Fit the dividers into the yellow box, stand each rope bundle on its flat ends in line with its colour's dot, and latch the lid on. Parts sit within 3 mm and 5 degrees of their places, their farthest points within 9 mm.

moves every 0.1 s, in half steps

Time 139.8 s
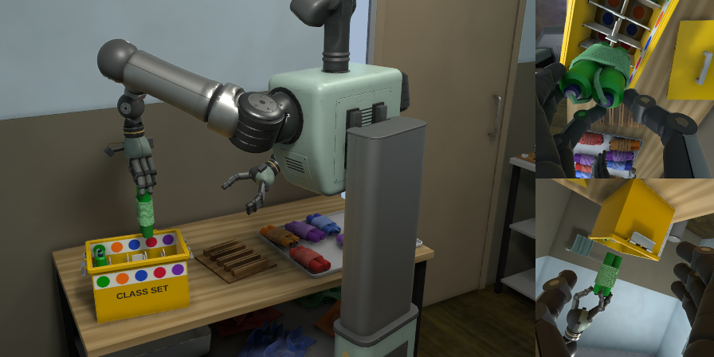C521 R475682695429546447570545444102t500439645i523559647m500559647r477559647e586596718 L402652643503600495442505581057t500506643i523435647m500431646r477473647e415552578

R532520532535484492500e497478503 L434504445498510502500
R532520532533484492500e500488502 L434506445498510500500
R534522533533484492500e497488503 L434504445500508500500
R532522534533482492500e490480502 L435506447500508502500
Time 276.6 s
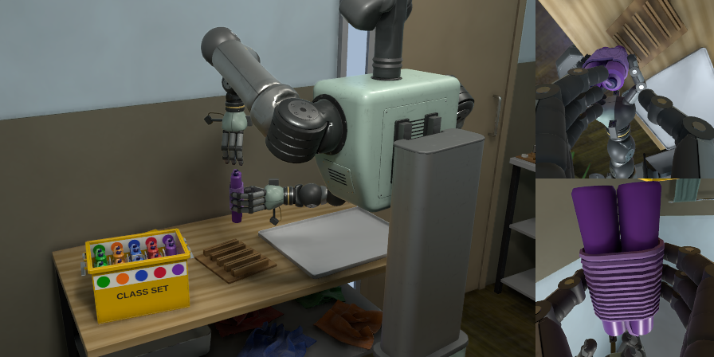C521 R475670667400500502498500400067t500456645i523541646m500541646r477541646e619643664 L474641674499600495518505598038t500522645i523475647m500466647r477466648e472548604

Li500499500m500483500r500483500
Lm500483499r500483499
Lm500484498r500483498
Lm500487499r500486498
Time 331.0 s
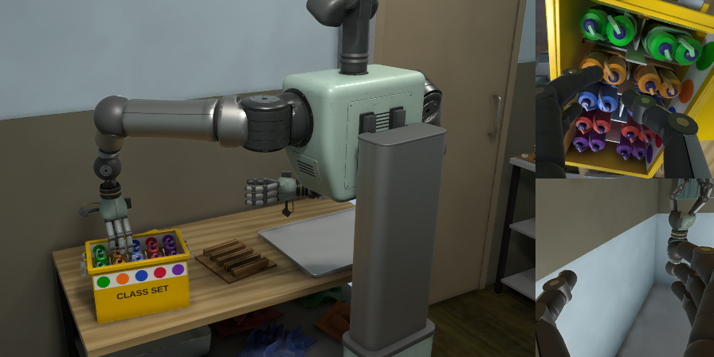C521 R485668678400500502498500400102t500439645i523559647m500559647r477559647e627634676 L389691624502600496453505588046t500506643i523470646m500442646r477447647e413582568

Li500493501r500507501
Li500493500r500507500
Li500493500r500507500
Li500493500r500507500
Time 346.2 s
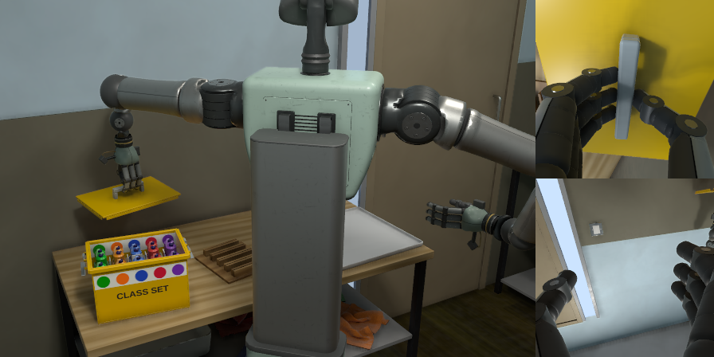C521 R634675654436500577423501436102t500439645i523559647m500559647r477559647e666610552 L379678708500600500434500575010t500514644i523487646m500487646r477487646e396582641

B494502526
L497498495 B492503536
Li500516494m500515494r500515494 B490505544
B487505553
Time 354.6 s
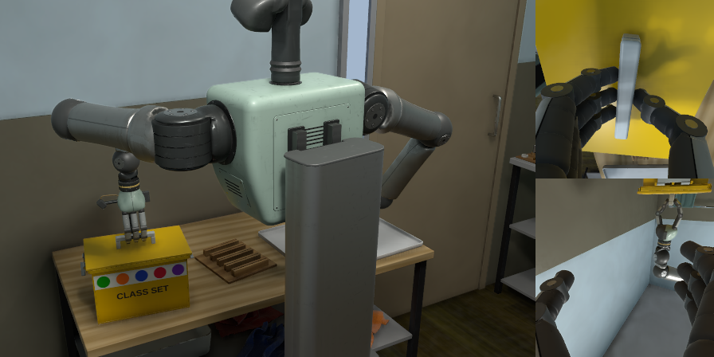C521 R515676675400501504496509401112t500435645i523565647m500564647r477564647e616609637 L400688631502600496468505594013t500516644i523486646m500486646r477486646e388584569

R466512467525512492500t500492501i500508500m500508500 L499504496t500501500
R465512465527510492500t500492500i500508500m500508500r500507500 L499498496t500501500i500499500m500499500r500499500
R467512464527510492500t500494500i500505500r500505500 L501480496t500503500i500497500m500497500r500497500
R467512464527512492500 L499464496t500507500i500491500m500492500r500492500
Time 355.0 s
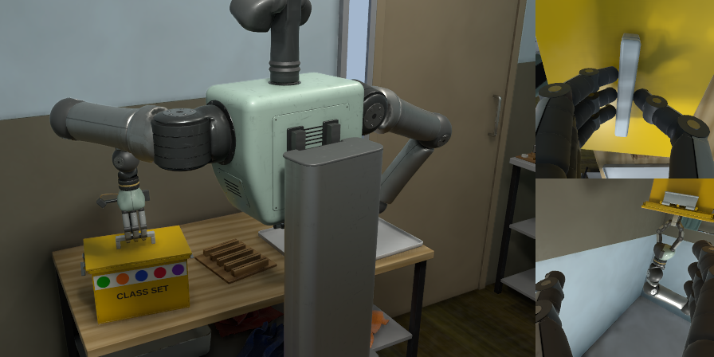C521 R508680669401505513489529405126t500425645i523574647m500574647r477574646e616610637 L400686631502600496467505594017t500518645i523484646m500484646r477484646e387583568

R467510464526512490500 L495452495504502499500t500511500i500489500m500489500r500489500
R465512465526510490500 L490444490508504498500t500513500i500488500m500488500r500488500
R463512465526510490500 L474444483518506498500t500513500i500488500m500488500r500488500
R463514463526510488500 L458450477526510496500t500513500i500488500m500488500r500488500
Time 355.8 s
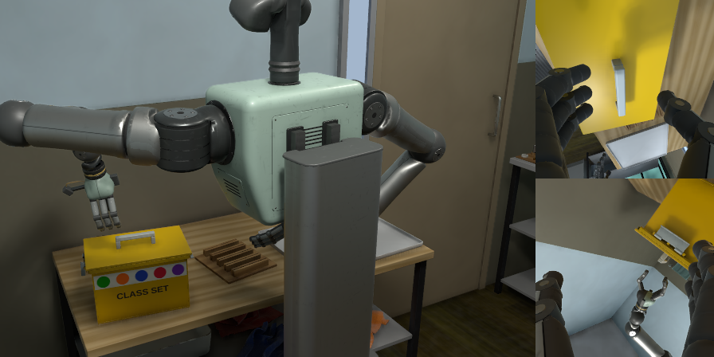C521 R492686655406513532484565426126t500424645i523574647m500574647r477574647e612621634 L384668622508595529479473594072t500546645i523456647m500456647r477456647e372576534

R466512467524508486500 L441490450534512498500t500513500i500488500m500488500r500488500e485516372
R466514467524510486500 L443498447534512498500t500513500i500488500m500488500r500488500e495516376
R466512467525508484500 L447506448537512500500t500513500i500488500m500488500r500488500
R466512467525508484500 L447514446537512502500t500512500i500488500m500488500r500488500
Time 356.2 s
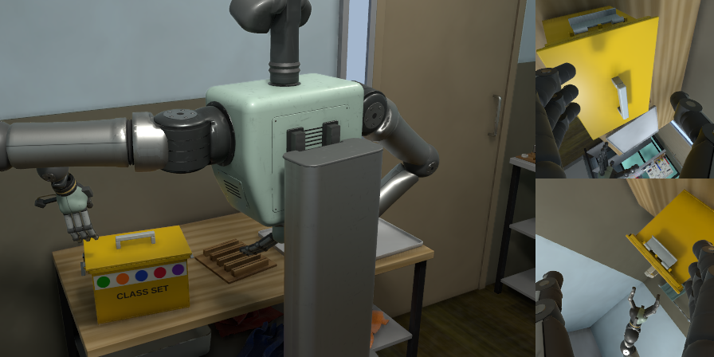C521 R485689648410517541488580441126t500424645i523574647m500574647r477574647e608630631 L372668612513584553487449585100t500560645i523442647m500442647r477442647e371580506

R466514467523508485500 L449522446535510502500t500513500i500488500m500488500r500488500
R466514467523508485500e463548484 L453526447535510502500t500513500i500490500m500490500r500490500
R466514467523508483500 L456536449538510504500t500511500i500492500m500492500r500492500
R466512469522508481500 L460542452538508504500t500506500i500494500m500494500r500494500
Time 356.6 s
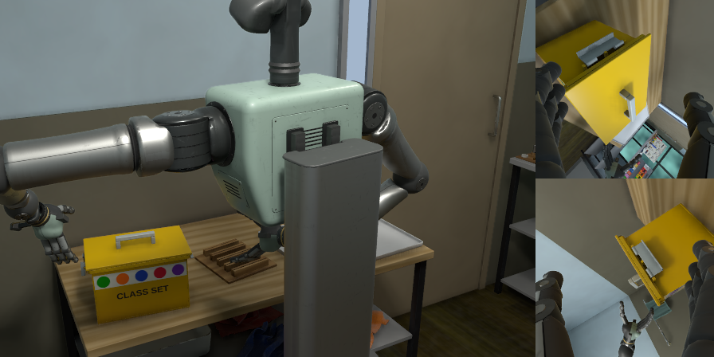C521 R477693641416521550496590456126t500424645i523574647m500574647r477574647e600641627 L362675601516567572494428569126t500574645i523429647m500429647r477429647e375586489

R468514468522508481500 L465548455538508504500m500496500
R468514468522506481500 L468552458536506506500
R466514467522506481500 L475560463536506506500
R466512469520506481500 L481560471536506506500
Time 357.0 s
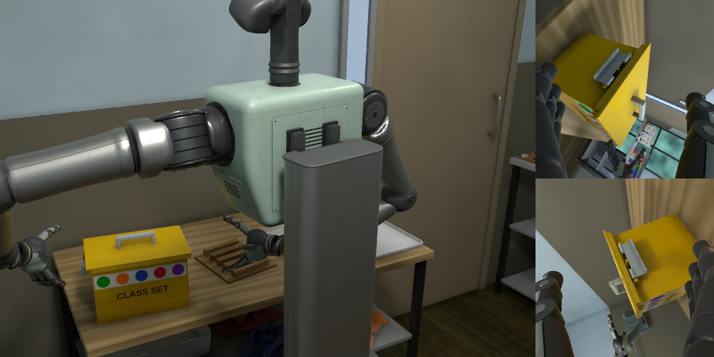C521 R470696636421523557506595469126t500424645i523574647m500574647r477574647e591651620 L355685594518549585499413550126t500575645i523426647m500426647r477426647e376593488

R469512470520506481500 L486564476536504506500
R473510473518506481500 L493558485534504507500
R481508480513504487500 L500542492526502504500
R489504486508502492500 L505528495515500503500
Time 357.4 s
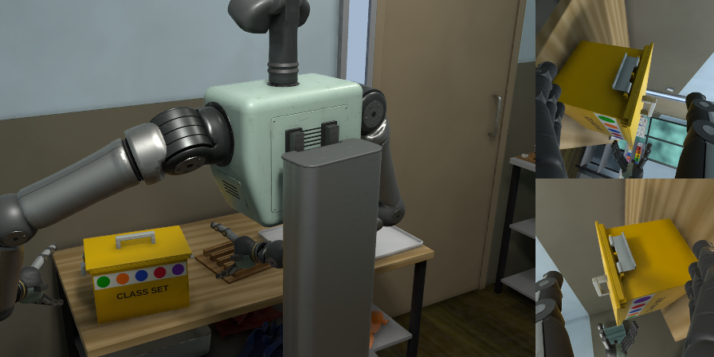C521 R463698630427526563519597482126t500424645i523574647m500574647r477574647e582659612 L352698590520528594504404528126t500575645i523426647m500426647r477426647e379613497

R499502494 L503508497509498502500
L506500499
hold
hold
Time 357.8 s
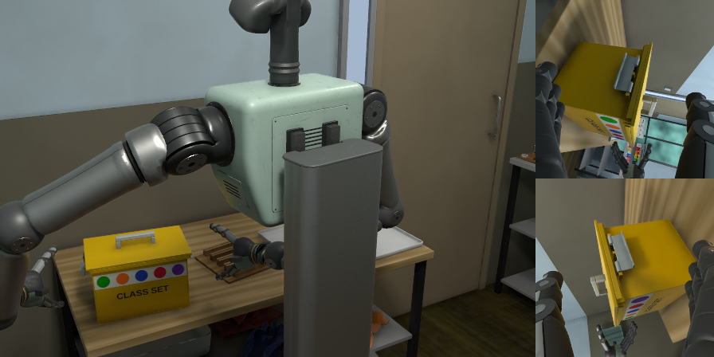C521 R463699629427526564520597483126t500424645i523574647m500574647r477574647e581659611 L353699589519526595505403525126t500575645i523426647m500426647r477426647e380618498

hold
hold
L502496502
R502498502 L505496503
L504496501
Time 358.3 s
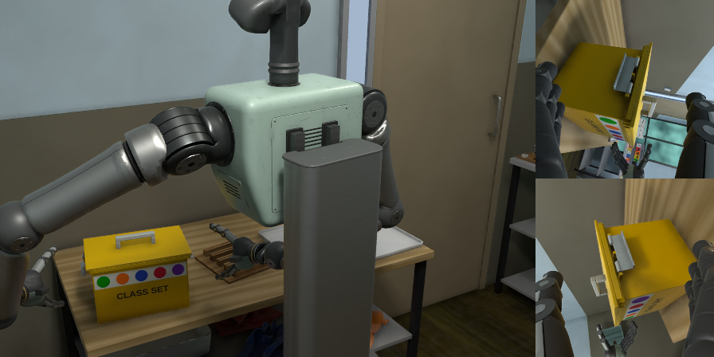C521 R463699630427526564519597483126t500424645i523574647m500574647r477574647e581659611 L353699590519525595505403525126t500575645i523426647m500426647r477426647e380618498

hold
R504500499
hold
Lr500502500
Lr500515505
Lr500518505
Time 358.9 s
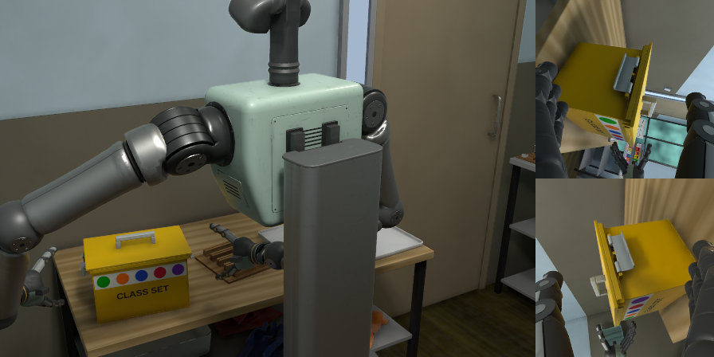C521 R463699630427526564519597483126t500424645i523574647m500574647r477574647e581659611 L353699590519526595505403525126t500575645i523426647m500426647r477433649e380617498

Lr500518504
Lr500518503
Lr500518502
Lr500518501
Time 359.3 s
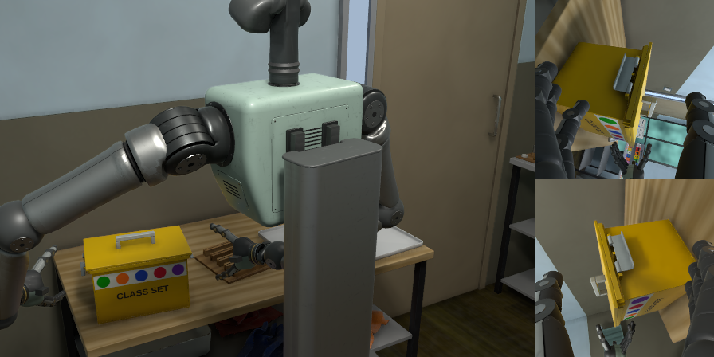C521 R463699630427526564520597483126t500424645i523574647m500574647r477574647e581659611 L353699590519525595505403525126t500575645i523426647m500426647r477455653e380617498

Lr500518500
Lr500518499
Lr500518498
Lr500518497
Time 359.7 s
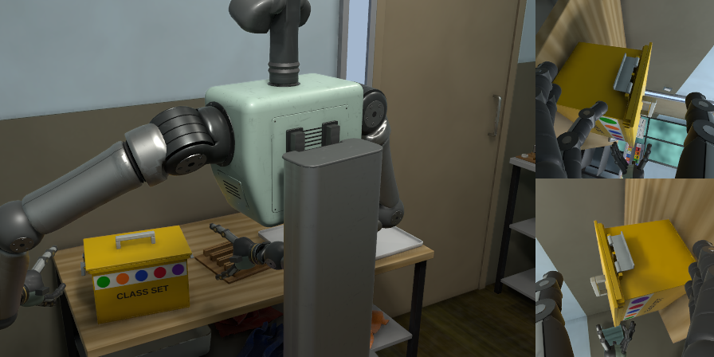C521 R463699630427526564520597483126t500424645i523574647m500574647r477574647e581659611 L353699590519525595505403525126t500575645i523426647m500426647r477474652e380617498

Lr500515496
Lr500512496
Rr500498500 Lr500508497
Rr500485504 Lr500505498
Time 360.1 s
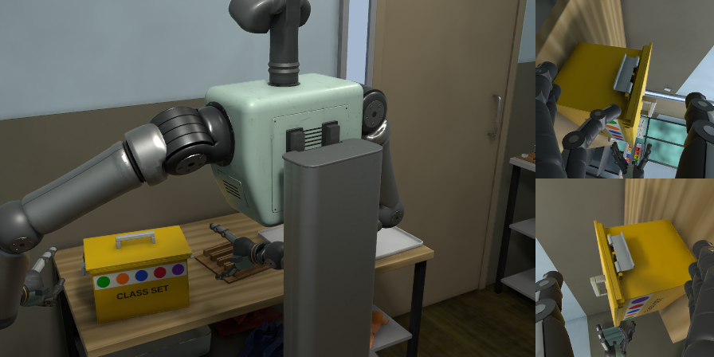C521 R463699630427526564519597483126t500424645i523574647m500574647r477573647e581659611 L353699590519525595505403525126t500575645i523426647m500426647r477490648e380617498

Rr500482505
Rr500482504 Lr500501499
Rr500482503
Rr500482502
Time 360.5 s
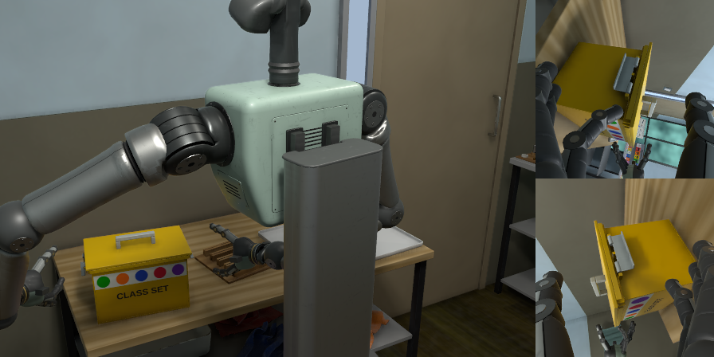C521 R463699630427526564519597483126t500424645i523574647m500574647r477550652e581659611 L353699590519526595505403525126t500575645i523426647m500426647r477492647e380617498

Rr500482501
Rr500482500
Rr500482499
Rr500482498
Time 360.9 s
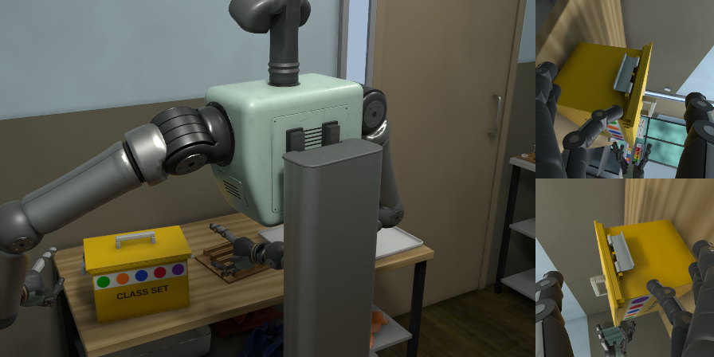C521 R463699630427526564519597483126t500424645i523574647m500574647r477529652e581659611 L353699590519526595505403525126t500575645i523426647m500426647r477492647e380617498

Rr500483497
Rr500483496
Rr500487496
R499502504 L503502505
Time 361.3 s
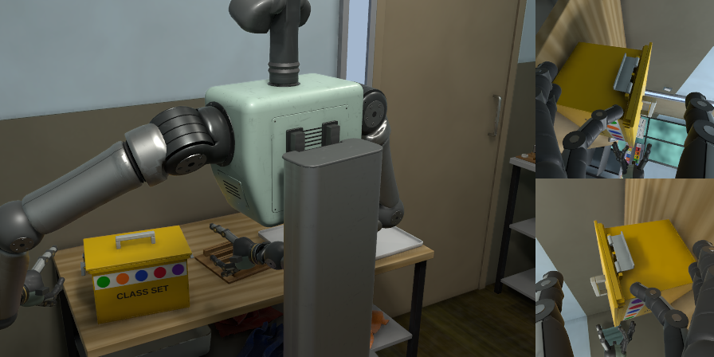C521 R463699630427526564520597483126t500424645i523574647m500574647r477511648e581659611 L353699590519526595505403525126t500575645i523426647m500426647r477492647e380617498

R492508510 L505508515
R479518523500502500500 L511518530
R463530537 L513530548498500500500
R452538544 L516538562
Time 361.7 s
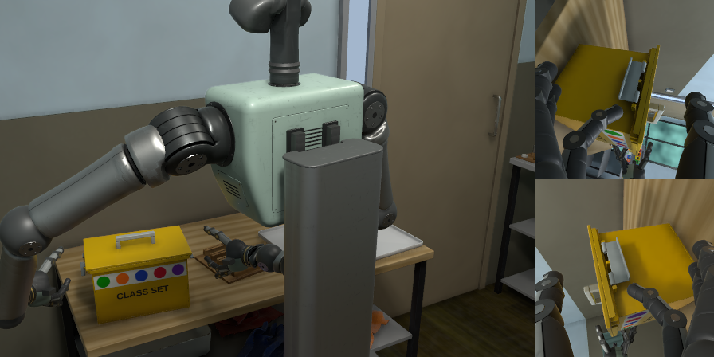C521 R457704636428526564519597483126t500424645i523574647m500574647r477509647e576661611 L355704598519526595505403526126t500575645i523426647m500426647r477492647e381622503

R447538545e443508513 L518540570
R450530540e445508510 L523532565
R453516529e452506505 L525520556500498498500
R461502517500500500500e460504503 L524506544
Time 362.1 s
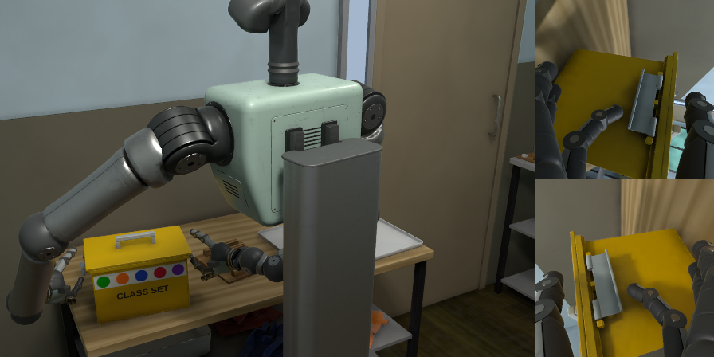C521 R445710644428526564519597483126t500424645i523574647m500574647r477509647e565662613 L359711612519526595504403526126t500575645i523426647m500426647r477492647e385630514

R469492509 L526496531
R483484506 L519486520
R496480501 L510480510
R511480502 L500478502
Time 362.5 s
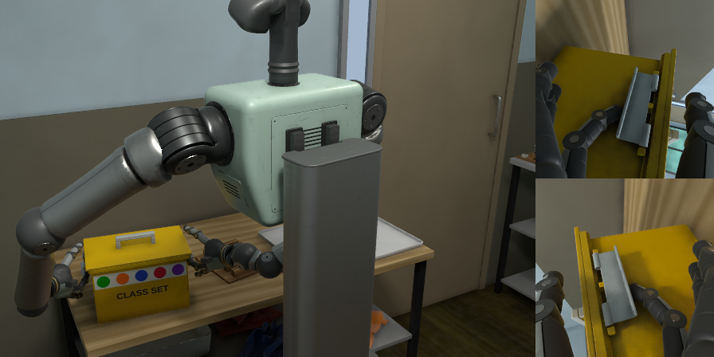C521 R442707645428526564519597483126t500424645i523574647m500574647r477509647e562662614 L362708616519526595504403526126t500575645i523426647m500426647r477492647e384628515

R520480506 L493478495
R524478507 L484478493
R526476506 L480478492
R524474505 L480474492e490484502
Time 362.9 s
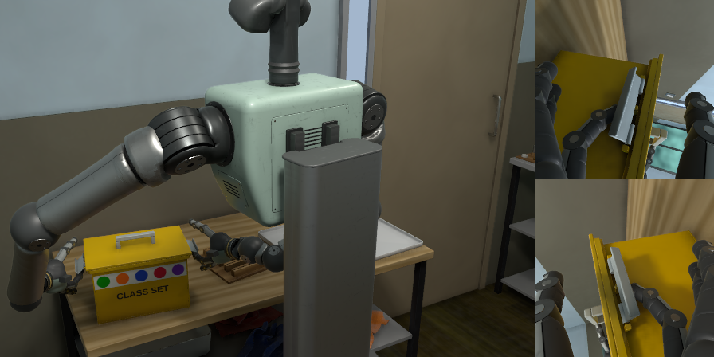C521 R446702646428526564519597483126t500424645i523574647m500574647r477509647e567661617 L358704614519526595504403526126t500575645i523426647m500426647r477492647e382625514

R517470504 L484470493
R509466502 L493468495
R500468500 L500466498
R491474496 L508468500
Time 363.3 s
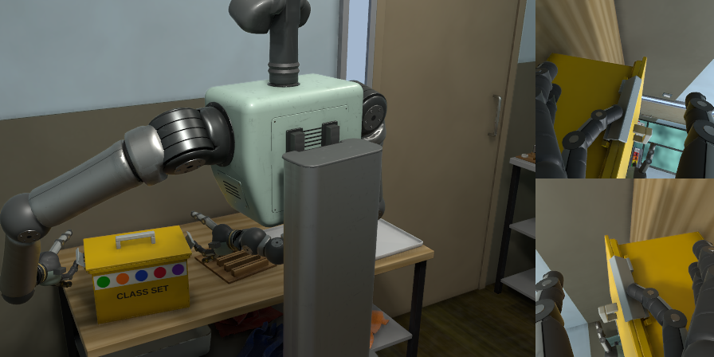C521 R447695647428526564519597483126t500424645i523574647m500574647r477509647e570660619 L356698614519526595504403526126t500575645i523426647m500426647r477492647e379619512

R486482493 L515476505
R484490491 L520484506
R480494492 L522490505
R473494490r500498499 L526494508500502500500
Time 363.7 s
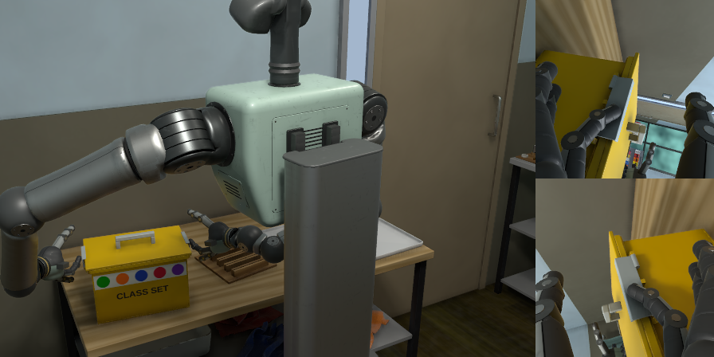C521 R445694646429526565520596483126t500424645i523574647m500574647r477509646e567660618 L358695614517527595505404526126t500575645i523426647m500426647r477490647e377615509

R468494487 L536498512r500504499
R463494484r500498500 L542498515r500507499
R463492480r500498502 L551498517r500509499
R460490478r500495501 L558500520r500510499
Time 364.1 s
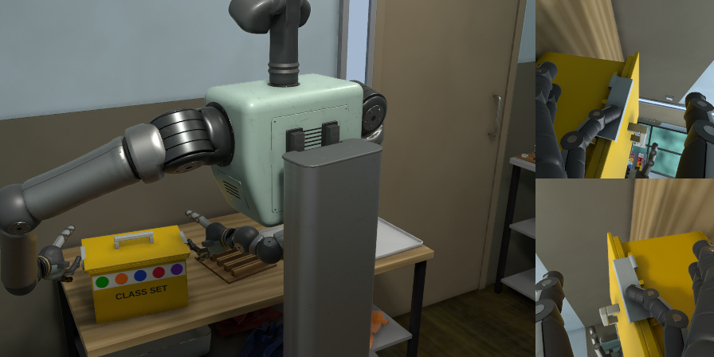C521 R444695646430527566521596483126t500424645i523574647m500574647r477507644e565661617 L357695614515528595507404527126t500575645i523426647m500426647r477489647e376613508

R460490476r500493501 L561500523
R460488476r500493501 L563500525r500511498
Rr500493501 L563500527r500511497
R502498500500500500500r500494501 L504498499500500500500r500512497
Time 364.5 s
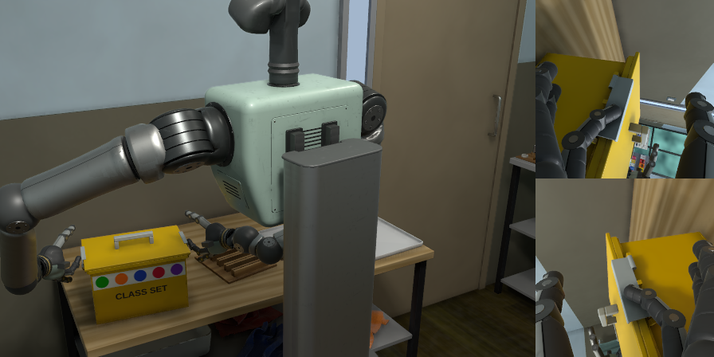C521 R444695646430528566522596483126t500424645i523574647m500574647r477505645e565661617 L357695614514529595508404528126t500575645i523426647m500426647r477490647e376612508

Rr500496502
Rr500501502
Rr500507501
Rr500508500
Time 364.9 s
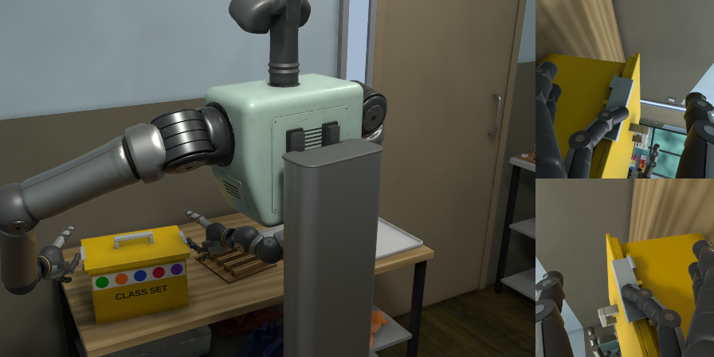C521 R444695646431528566522596483126t500424645i523574647m500574647r477502646e565661617 L357695613514529595508404528126t500575645i523426647m500426647r477499646e376612507

R502498498 L504496501
R509498496498498502500r500508500 L499496496502502498500
R521498491499494504500r500510501 L495496487503502497500
R539496481499494506500r500506502 L489500468503502495500
